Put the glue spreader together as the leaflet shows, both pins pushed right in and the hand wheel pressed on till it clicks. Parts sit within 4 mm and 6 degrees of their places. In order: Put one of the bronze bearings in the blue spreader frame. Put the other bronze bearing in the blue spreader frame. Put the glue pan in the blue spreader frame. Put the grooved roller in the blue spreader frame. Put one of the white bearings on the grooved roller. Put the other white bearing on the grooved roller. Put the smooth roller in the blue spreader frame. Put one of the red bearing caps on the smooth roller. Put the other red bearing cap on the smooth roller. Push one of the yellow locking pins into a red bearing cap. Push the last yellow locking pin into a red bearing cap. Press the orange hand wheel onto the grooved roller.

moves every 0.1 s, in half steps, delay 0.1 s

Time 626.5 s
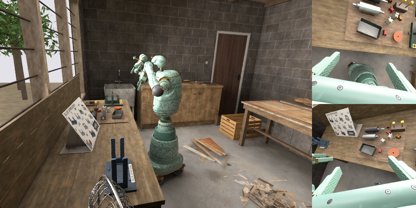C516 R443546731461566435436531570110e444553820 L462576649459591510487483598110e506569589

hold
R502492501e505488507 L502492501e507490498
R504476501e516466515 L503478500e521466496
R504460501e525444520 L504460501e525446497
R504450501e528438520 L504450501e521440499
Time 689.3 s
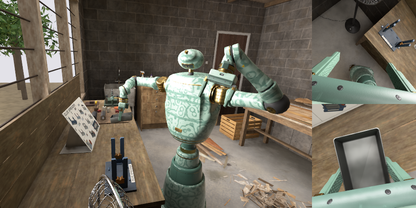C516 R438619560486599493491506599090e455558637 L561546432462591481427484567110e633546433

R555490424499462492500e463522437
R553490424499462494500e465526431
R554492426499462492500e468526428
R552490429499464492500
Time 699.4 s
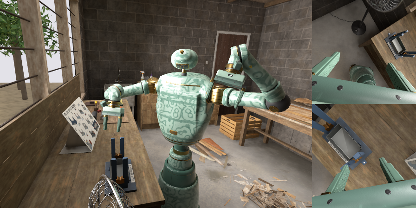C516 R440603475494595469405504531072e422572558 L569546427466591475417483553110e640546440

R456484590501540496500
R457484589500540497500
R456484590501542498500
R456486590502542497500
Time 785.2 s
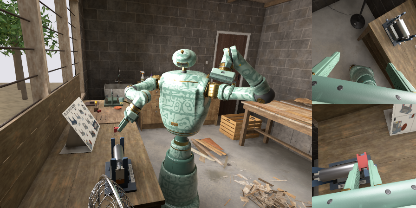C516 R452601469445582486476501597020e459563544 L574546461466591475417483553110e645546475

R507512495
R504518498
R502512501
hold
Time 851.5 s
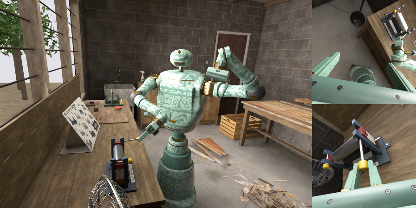C516 R478619474432555451480550584020e468574553 L574546477467591474415483551110e644546493

R483500496
R478500495
R472500493
R467502494
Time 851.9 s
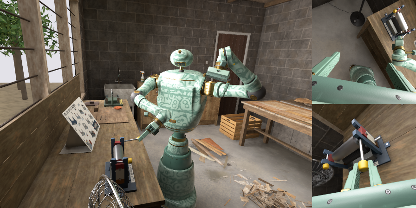C516 R479619474433556452481550585020e468574553 L574546478467591474415483550110e645546493

R496502499500500500500
R497502500499502502500
hold
R493500502
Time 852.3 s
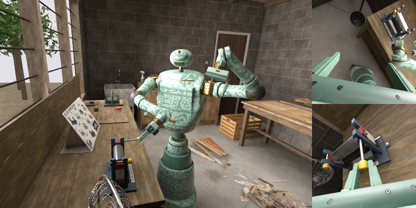C516 R479619474433556451481550584020e468574553 L573546477467591474415483551110e644546493

hold
hold
R494500501500502503500
R499500502
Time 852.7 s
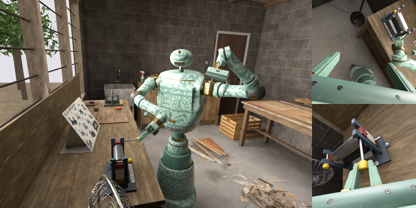C516 R479619474433556451481550584020e468574553 L574546477467591474415483551110e644546493

R502498504
R502494507
R502490507
R499488507
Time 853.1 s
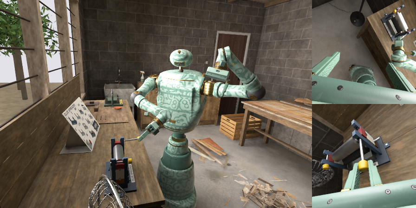C516 R479618475432555452481550585020e468575553 L573546477467591474415483551110e644546493

R498490506
R493496502
R490498500
R487498497
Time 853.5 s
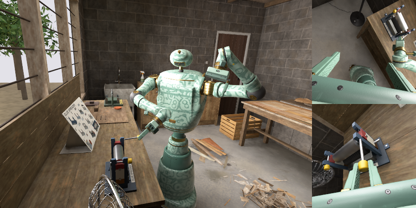C516 R478617475432556452481550585020e467574553 L574546477467591474415483551110e644546493

R483498496
R478500495
R474500494
R469500494
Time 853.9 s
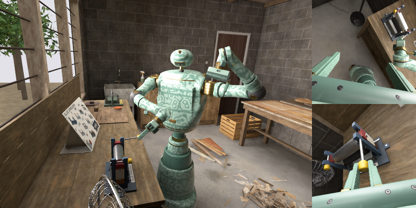C516 R478617475433556452481550585020e466574554 L575546478467591474415483550110e645546493

R496502499500500500500
R496502499499500502500
hold
hold
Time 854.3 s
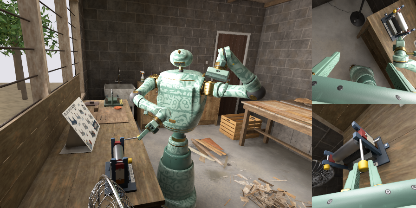C516 R478617475433556451481550584020e466574554 L573546477467591474415483551110e644546493

R493498499
hold
R493498499500502503500
R497498500
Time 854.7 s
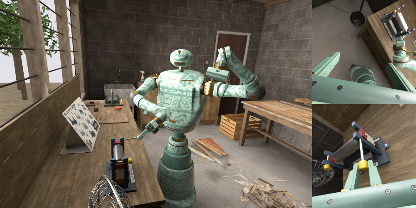C516 R478617475433556452481550585020e467574553 L574546477467591474415483551110e644546493

R502498501
R503500500
R504504495499500502500
R499504494
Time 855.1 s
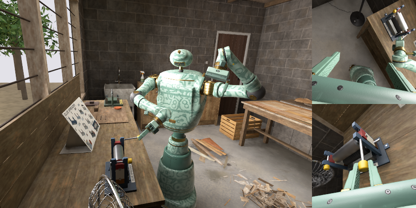C516 R478618475432555452481550585020e468575553 L573546477467591474415483551110e644546493

R495502496
R491500498
R488498498
R487498500
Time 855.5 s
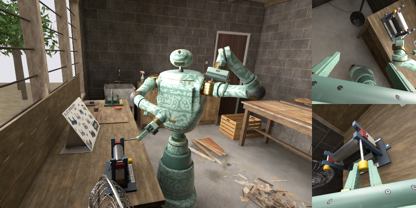C516 R477618474432555452480550584020e468574553 L574546477467591474415483551110e644546493

R483498499
R480500497
R477500497
R475500496
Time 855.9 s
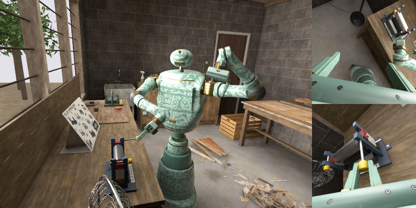C516 R477618474433555451480550584020e467574553 L574546478467591474415483550110e645546493

R473500496
R471502495
R470502496
R474500497
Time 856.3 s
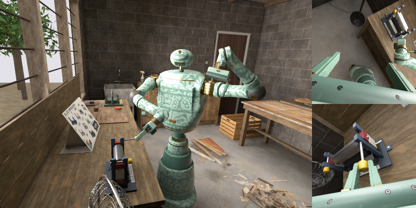C516 R474618473433555451480550584020e466574554 L574546478467591474415483551110e644546493

R478500498
hold
hold
R470500496
R457502494
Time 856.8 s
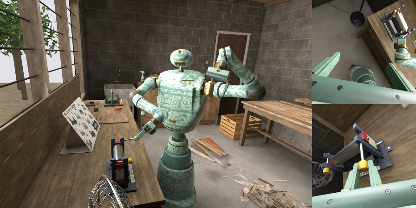C516 R473618473433556451480550584020e465574554 L574546478467591474415483551110e644546493

R446502490
R439502490
R435500489
R436498490
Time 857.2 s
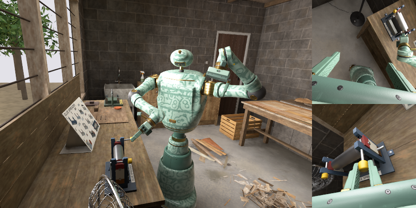C516 R467618471433556451480550584020e462573555 L574546477467591474415483551110e644546493

R441498491
R442496492
R453494495
R458494498
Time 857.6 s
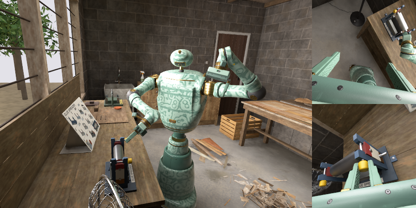C516 R460619469433556451480550584020e460572556 L574546477467591474415483551110e644546493

hold
hold
hold
R474494500
R480494502
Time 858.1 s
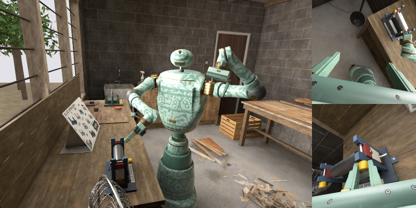C516 R460619469434556451480550584020e460572556 L574546477467591474415483551110e644546493

R485494503
R491494505499504504511
hold
hold
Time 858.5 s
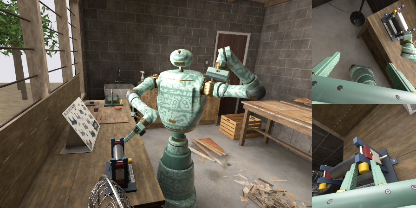C516 R459618470432555452480550584031e460572557 L573546477467591474415483551110e644546493

hold
hold
hold
R502496504
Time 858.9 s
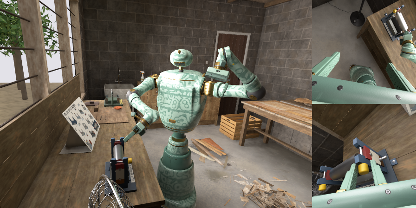C516 R459618470432555452480550585031e460572556 L574546477467591474415483551110e644546493

R517484514
R528472530500502500540e488490506
R518470558499506494540e467488519
R494474585497514488540e444494538
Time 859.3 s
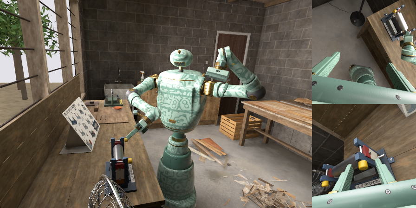C516 R463614476432556453482550585071e457571558 L574546477467591474415483551110e644545493

R463484598497520482535e429500554
R445496602498522480500
R435502601498522480500
R433502603498524480500
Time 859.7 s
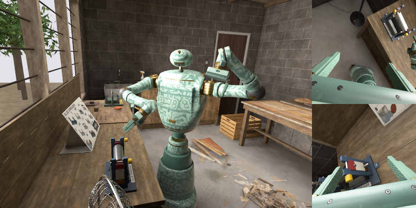C516 R455612493433562459498553585106e446571567 L573546477467591474415483551110e644546493

R435502604498524480500
R435500604498524480500
R433500603498524480500
R433500603498524480500
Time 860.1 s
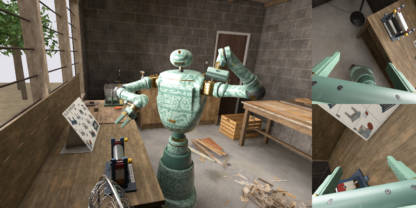C516 R440612517437572469521554582106e429570589 L574546477467591474415483551110e644546493

R436502603498524480500
R438502604498524480500
R439502605498524480500
R439502605498524480500
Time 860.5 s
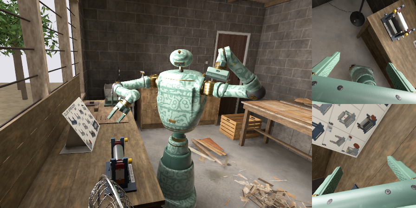C516 R427612538443579477541551575106e422567612 L574546477467591474415483551110e644546493

R442502605499524482500
R447502609499524482500
R451504609501524483500
R453504611501526483500
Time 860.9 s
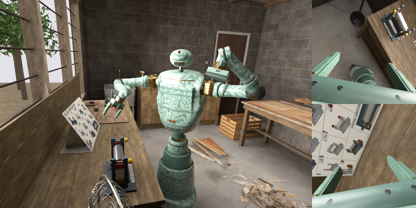C516 R415613560451586486560545566106e422562636 L574546477467591474415483551110e644546493

R454506612501526483500
R459506613502526484500
R463506614504526485500
R466508613504528485500
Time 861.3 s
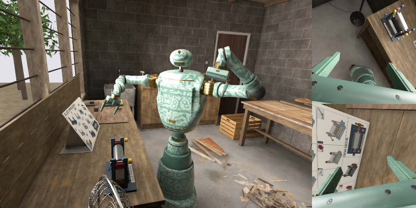C516 R406614583459591495576537554106e428556657 L574546477467591474415483551110e644546493

R469508616503528487500
R472508618503528487500
R477510619506528487500e549476564
R481512617506528487500e548484556
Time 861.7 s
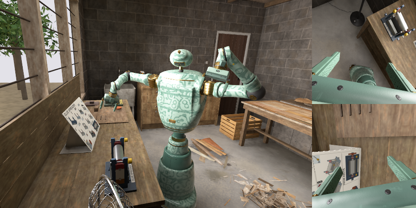C516 R401615604467594503587529541106e435551669 L574546477467591474415483551110e644546493

R483512617507528488500
R487512620507528491500
R489512619509528489500
R494512620509528489500e538486530
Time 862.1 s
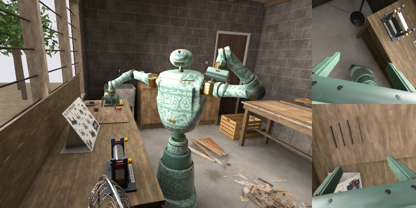C516 R397618631478596515596519521106e447546681 L574546477467591474415483551110e644546493

R497514620510528490500e534488525
R499514620510528490500e531490522
R501514621510528490500e525492517
R502514619512528492500e522494515
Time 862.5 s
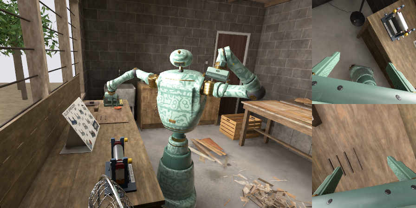C516 R396621653488596523599512505106e452544685 L574546477467591474415483551110e644546493

R502516619512528492500
R503514618512528492500
R502512619512528492500
R502512619512528492500e498504499
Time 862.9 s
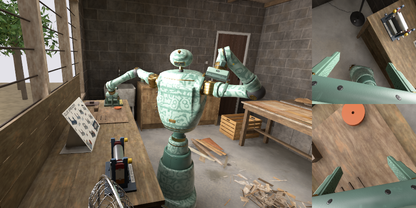C516 R396624678499595532599506485106e456543687 L574546477467591474415483551110e645545493

R502512617510528490500e491514495
R502514617510528490500e482520491
R501518611512526492500e477524487
R503522599511522493500
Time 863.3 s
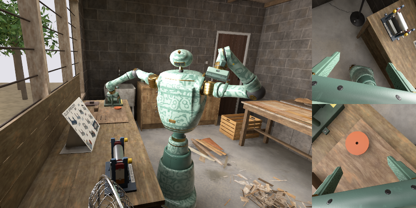C516 R396628705515591538593500463106e453546685 L574546477467591474415483551110e644546493

R502532571507514495500
R503536538504508498500
R500524513
hold
